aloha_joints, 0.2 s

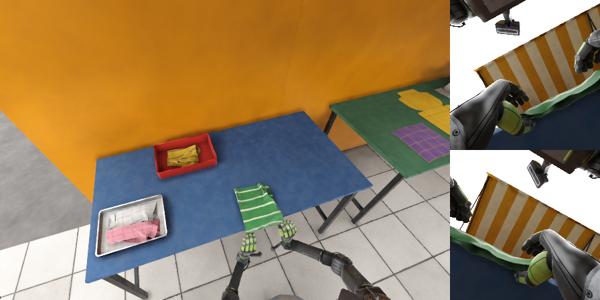R joints 39 20 -65 65 -138 -95 147, 512 -81 778, 69 22 69, -71 0 71, 44, tips 15 17 124, 21 76 126, 4 76 125, -13 77 121, -28 77 109. L joints 39 21 -66 64 -137 -97 149, 513 92 769, 68 -24 69, 71 -2 -71, 38, tips 15 -19 124, 21 -73 125, 4 -73 125, -12 -73 122, -28 -75 109. Torso joints 144. Base. Camera 144 341 1909, 64 -20 -74, -32 -95 -2
[0.683, 0.367, -1.158, 1.113, -2.389, -1.687, 2.607, 0.40, 0.015, -0.019, 0.124, 0.021, -0.073, 0.125, 0.004, -0.073, 0.125, -0.012, -0.073, 0.122, -0.028, -0.075, 0.109, 0.674, 0.347, -1.132, 1.143, -2.404, -1.651, 2.558, 0.45, 0.015, 0.017, 0.124, 0.021, 0.076, 0.126, 0.004, 0.076, 0.125, -0.013, 0.077, 0.121, -0.028, 0.077, 0.109, 0.144, 0.000, 0.000, 0.000]

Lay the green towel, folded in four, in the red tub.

[0.682, 0.372, -1.160, 1.119, -2.391, -1.684, 2.607, 0.34, 0.015, -0.022, 0.124, 0.021, -0.069, 0.125, 0.004, -0.068, 0.125, -0.013, -0.068, 0.122, -0.028, -0.070, 0.109, 0.673, 0.343, -1.133, 1.138, -2.405, -1.654, 2.558, 0.38, 0.015, 0.020, 0.124, 0.021, 0.070, 0.126, 0.004, 0.071, 0.125, -0.013, 0.072, 0.121, -0.028, 0.072, 0.109, 0.144, 0.000, 0.000, 0.000]
